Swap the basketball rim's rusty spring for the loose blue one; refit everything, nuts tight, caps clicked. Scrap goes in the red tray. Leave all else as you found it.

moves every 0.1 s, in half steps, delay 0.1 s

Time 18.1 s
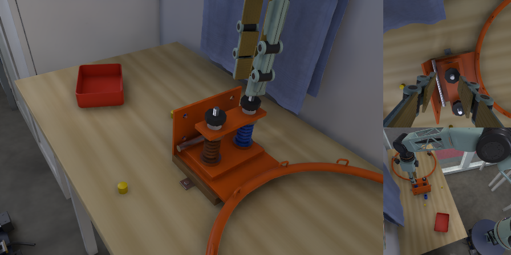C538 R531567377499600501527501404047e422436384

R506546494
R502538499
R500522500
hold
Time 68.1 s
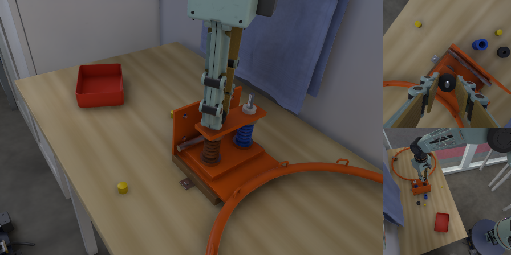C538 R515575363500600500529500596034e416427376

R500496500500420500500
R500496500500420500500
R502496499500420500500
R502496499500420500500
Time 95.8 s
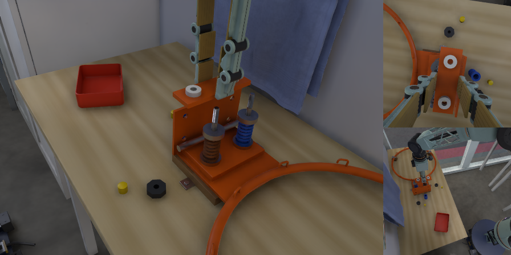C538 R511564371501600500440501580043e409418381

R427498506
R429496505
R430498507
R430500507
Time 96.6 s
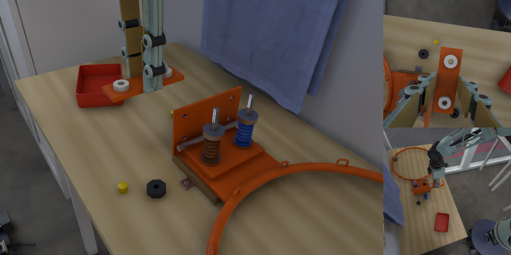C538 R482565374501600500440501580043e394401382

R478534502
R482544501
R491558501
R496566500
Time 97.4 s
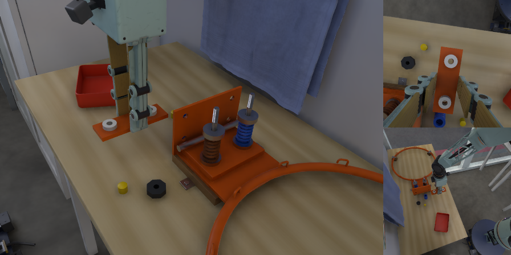C538 R476589374499600500440500580043e404411381

R500566500
R500562500
R500550500
R500534500
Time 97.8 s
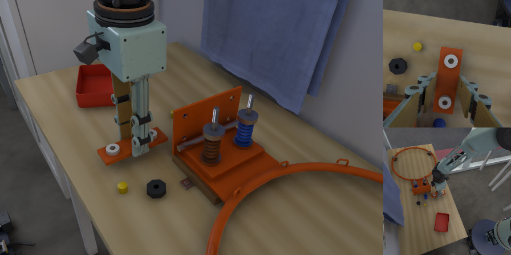C538 R476604374499600500440500580043e412421380

R500516500
hold
hold
hold
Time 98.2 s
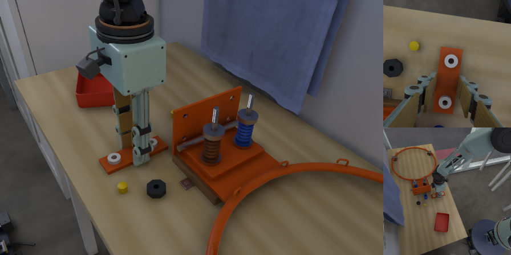C538 R477608374500600500440500580043e414424380

R498502501500500500515
hold
hold
R500502500
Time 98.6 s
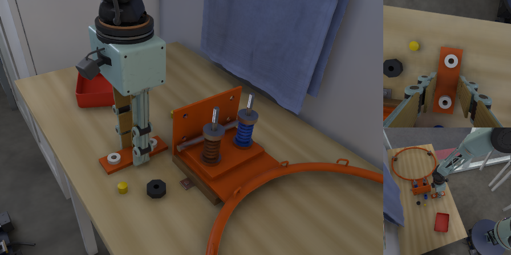C538 R476608374500600500440500580045e414424380

hold
hold
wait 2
R500472500500506500496
R502442499500516500500
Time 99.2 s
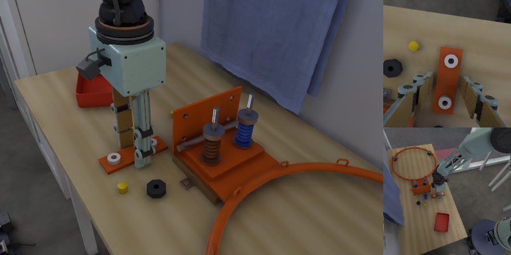C538 R476609374500600500440500580058e414424380

R506410499500538500500
R514400496500560500500
R530396492500572500500
R546400487501574502500
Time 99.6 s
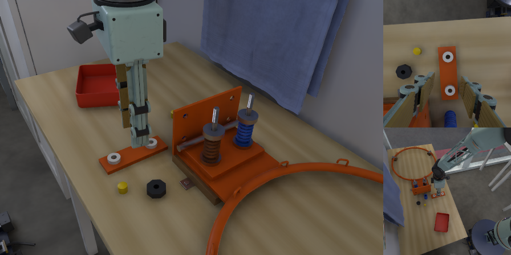C538 R478592374501600500464500593054e406413381

R566414482501574502500
R578426479501574502500
R592444475501574502500
R600462473500574500500
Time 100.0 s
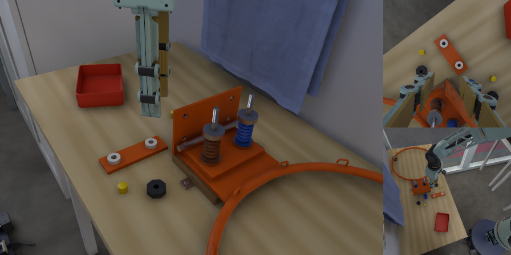C538 R490572370500600500518500598054e402409379

R600480473499572498500
R590496475499570498500
R563516481499558498500
R534534491498542497500
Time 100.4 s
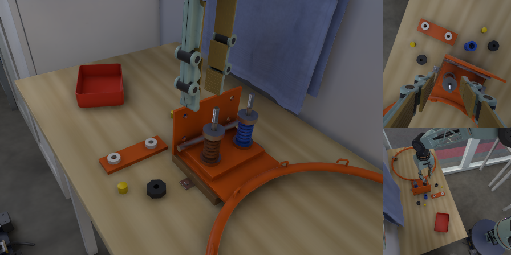C538 R511566365499600500567501574054e411421377

R512554497499522494500
R503568498
R499562498
R500542500499500498500
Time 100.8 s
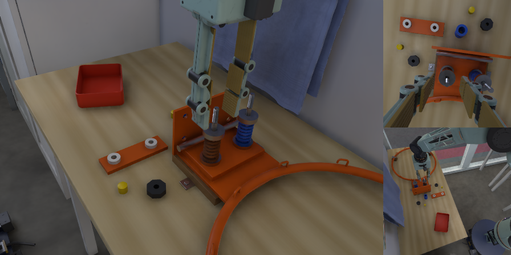C538 R515576363499600500580500560054e417429376

R500522500
hold
R498500501
hold
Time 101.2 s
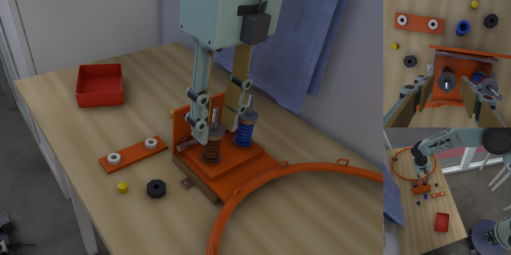C538 R515582363500600500580500560054e418432375

R500502500500500500481
hold
hold
hold
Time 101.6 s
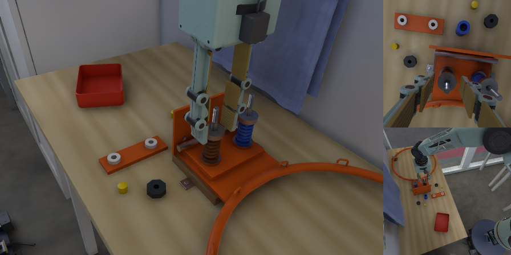C538 R515582363500600500580500560049e418431376

hold
R500498500500500500494
hold
hold
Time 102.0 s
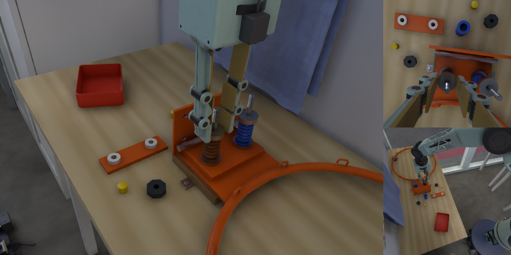C538 R515582363500600500580500560039e418431376

hold
R500486500
R500472500
R500462500
R500464500
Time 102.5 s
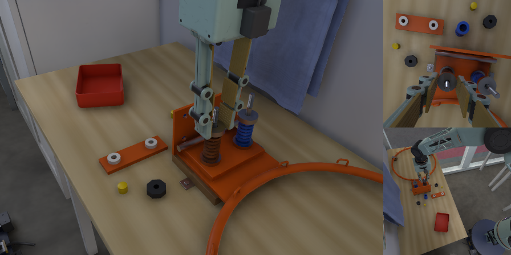C538 R515579363500600500580500560038e417430376

R500466500
R500464500
R500464500
R499466498
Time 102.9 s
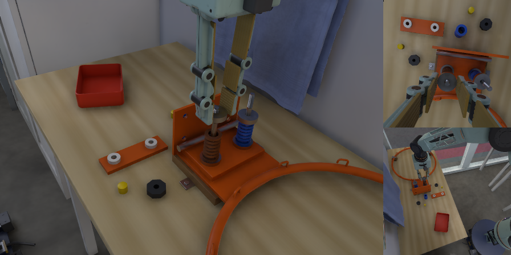C538 R515572363500600500580500560038e415426376

R492472486
R481480467
R465494442
R454510423
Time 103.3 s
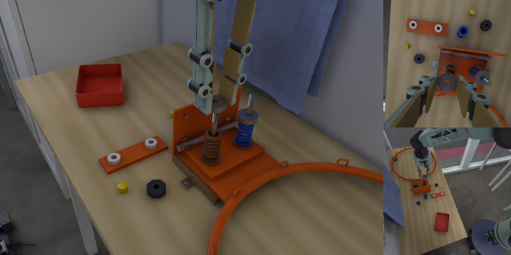C538 R513566360500600499580500560038e412422375

R451534417
R452552424
R459570436
R468584447
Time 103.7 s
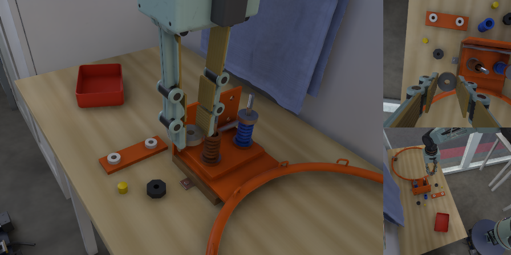C538 R503572343501600501580499560038e408420364

R478594462
R483602471
R490598483
R495592491
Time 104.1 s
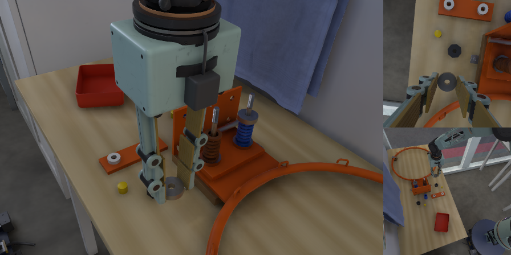C538 R497592334499600501580500560038e413429357

R496570498
R497546499
R500520500
hold
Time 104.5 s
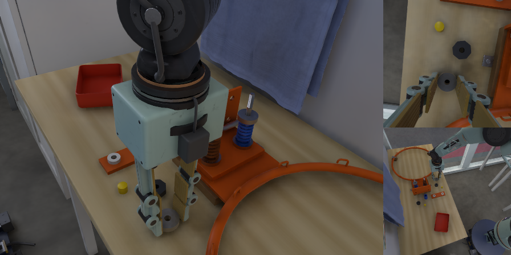C538 R497608333500600500580500560038e418438355

R500500500
hold
R500500500500500500516
hold
hold
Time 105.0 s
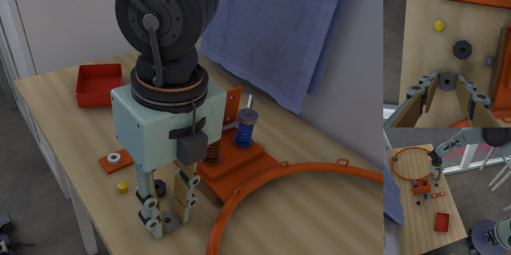C538 R497608333500600500580500560041e418438355

hold
hold
hold
R500472500500500500492
R501442502
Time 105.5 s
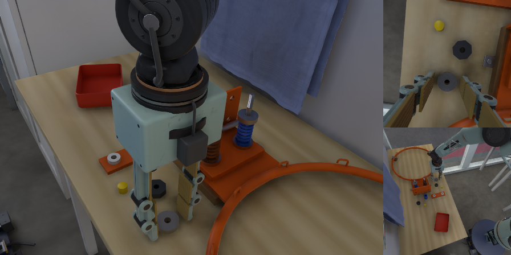C538 R497608333500600500580500560055e418438355

R503412505
R505402509
R510398517
R515400526
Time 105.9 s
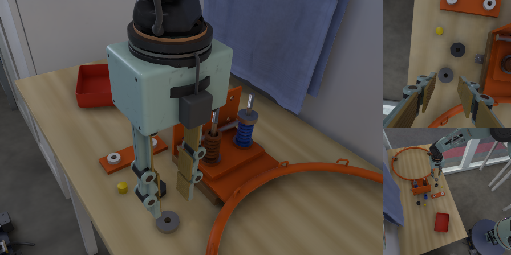C538 R497592334501600500580500560047e412428357

R522408538
R530416550
R539432565
R548452576
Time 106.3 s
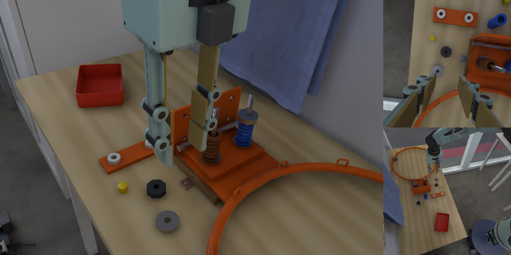C538 R502571341501600499580500560047e407419364

R552478583
R551498582
R537516562
R522528538
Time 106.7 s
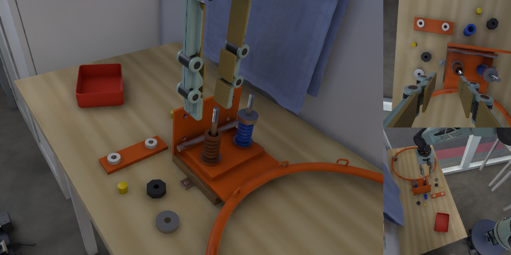C538 R512565358499600499580501560047e411421374

R510546517
R503560505
R499570498
R501566497
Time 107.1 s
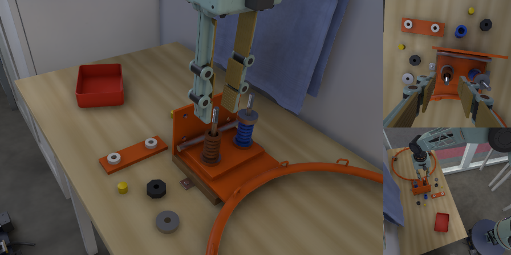C538 R515574364499600499580501560047e416427376

R500552500
R500538500
R500518500
hold
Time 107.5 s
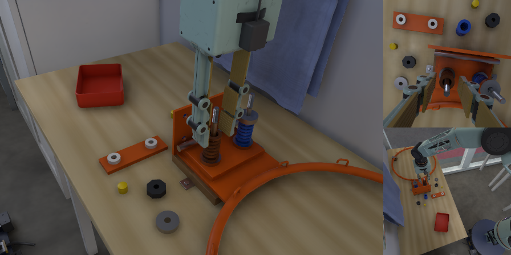C538 R515585363500600500580501560047e419433376

hold
R500500500
R500502500500500500478
hold
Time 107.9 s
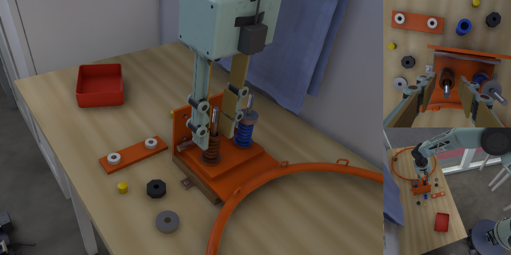C538 R515586363500600500580500560047e420433375

hold
hold
hold
hold
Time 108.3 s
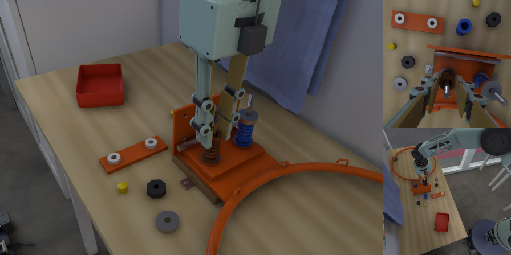C538 R515586363500600500580500560031e420433375

hold
R500500500500500500490
hold
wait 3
R500476500
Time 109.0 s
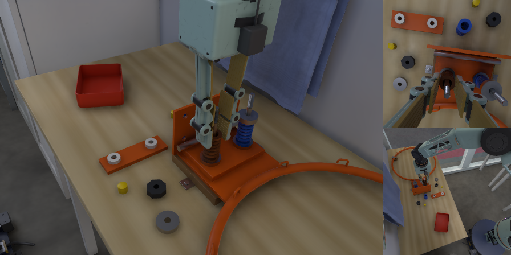C538 R515586363500600500580500560030e420433375

R500454500
R498438501
R500442500
R500442500
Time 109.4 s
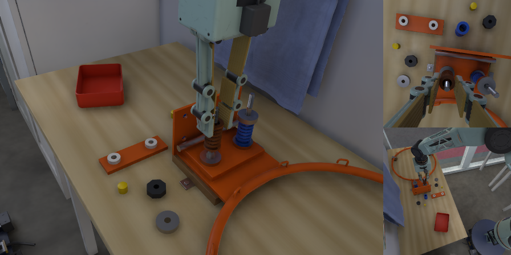C538 R515578363501600500580500560030e417429376

R500440500
R500442500
R500444500
R500446500
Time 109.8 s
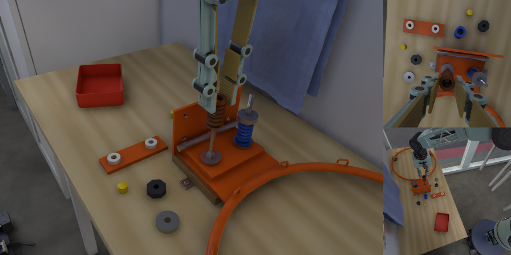C538 R515566363500600500580500560030e413423376

R494452506
R480474521
R459492541
R440506559
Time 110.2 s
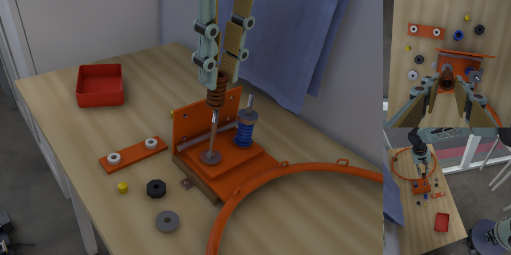C538 R513557365500600500580500560030e409418378

R429514572
R425520577
R424522575
R423524574
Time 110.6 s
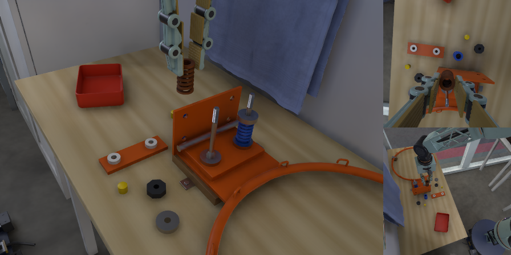C538 R499559380502600499580499560030e401407386

R424524575
R426526574
R426528574
R426530574
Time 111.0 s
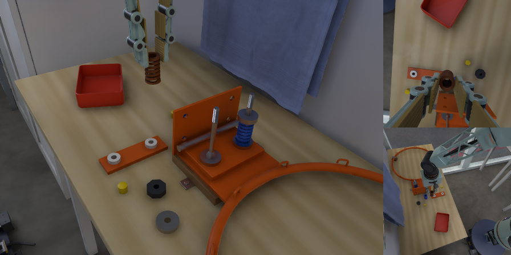C538 R482565396502600499580499560030e394401395

R427528573
R426530574
R426532574
R426534572
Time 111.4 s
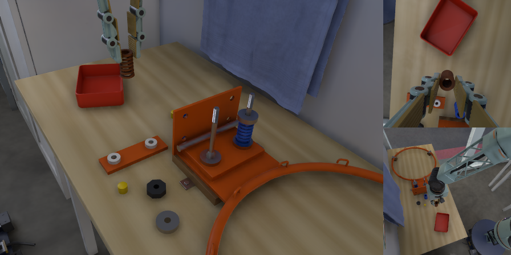C538 R466572412501600499580500560030e390397405

R428534571
R431536569
R439536562
R457532544
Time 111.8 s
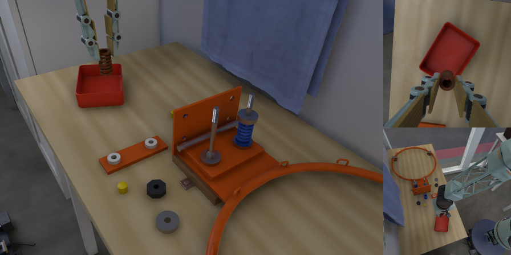C538 R451579427501600499580500560030e387396415

R476524526
R490512511
hold
hold
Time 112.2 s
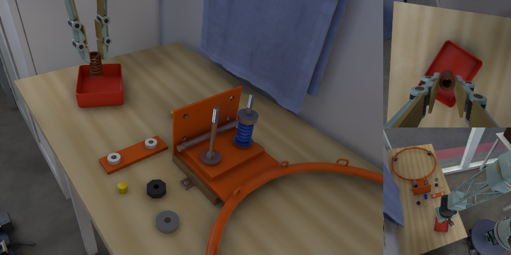C538 R444585434500600499580500560030e387397420

hold
R500518500
R500534500
R501544502
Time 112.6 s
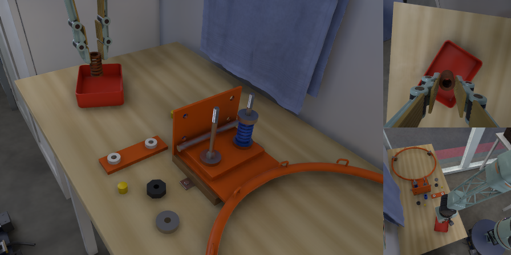C538 R444586434500600500580500560030e388398420

R500540500
R500538500
R500534500
R500518500
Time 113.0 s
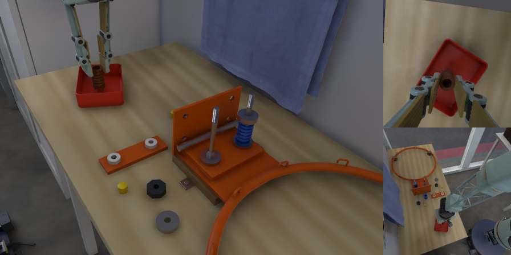C538 R444595434499600500580501560030e394404421

hold
R500504500
hold
R500500500
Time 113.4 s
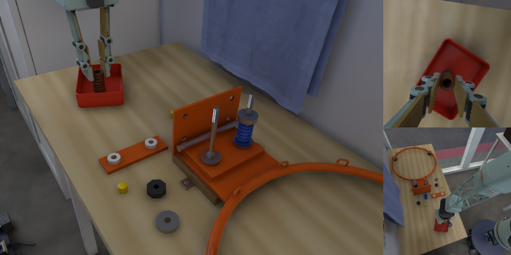C538 R444597434500600500580500560030e396406422

hold
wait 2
R500500500500500500516
hold
hold
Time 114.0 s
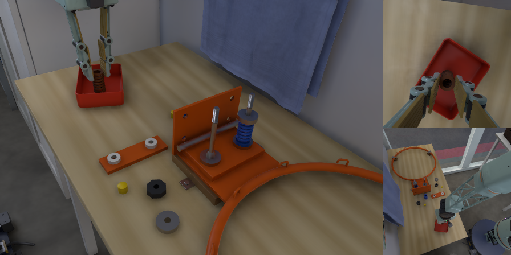C538 R444597434500600500580500560030e396406422

hold
hold
hold
R500480500
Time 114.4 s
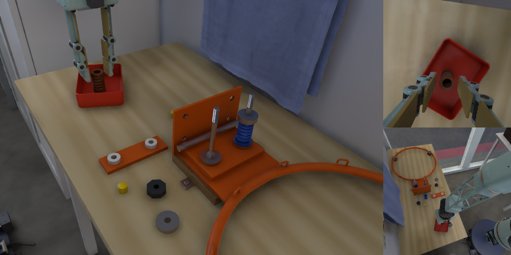C538 R444597434500600500580500560047e396406422

R504464495
R524466481
R549482464
R570492449
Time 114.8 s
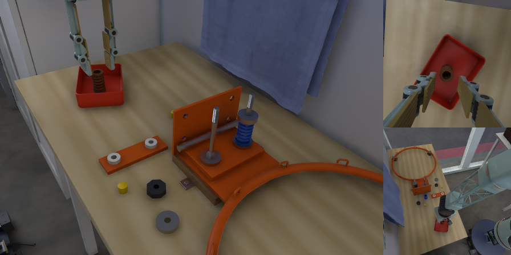C538 R448591431500600500580500560047e393402420

R584494438
R590496433
R590496433
R590496433
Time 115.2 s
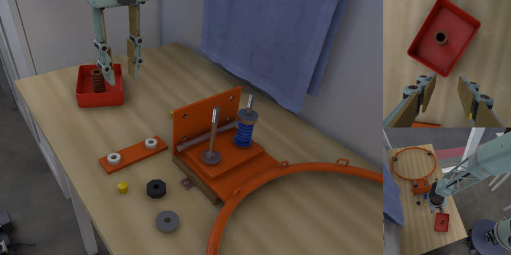C538 R465590418498600501580501560047e399407410

R592500432
R590502433
R590502433
R587504435
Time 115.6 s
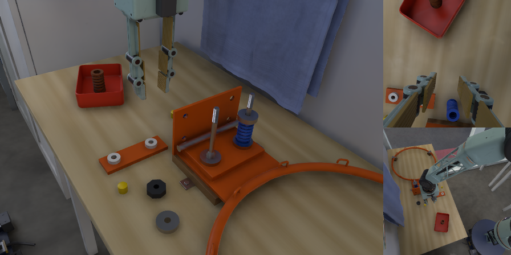C538 R485589404498600501580501560047e408415400

R579508441
R559508458
R536510474
R516506488
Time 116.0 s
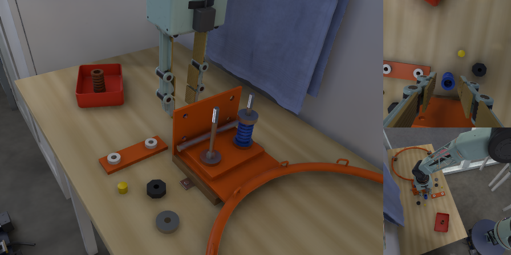C538 R500591393498600501580501560047e415425393

hold
hold
hold
R501520502
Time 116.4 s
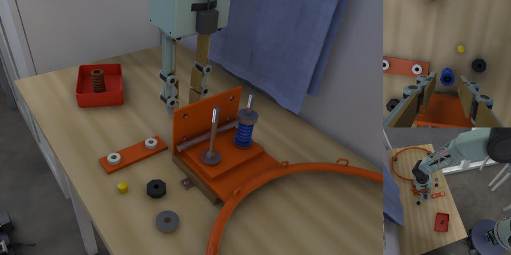C538 R501591392500600500580500560047e416426392

R501536502
R501544502
R500534500
R500520500
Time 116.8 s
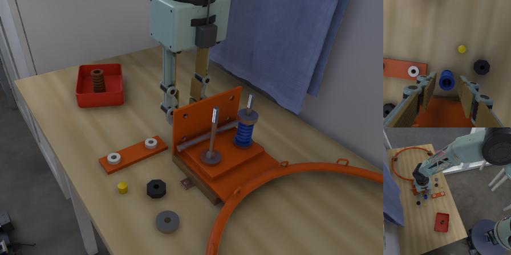C538 R501598392500600500580500560047e418429392

hold
hold
hold
R500502500500498500478
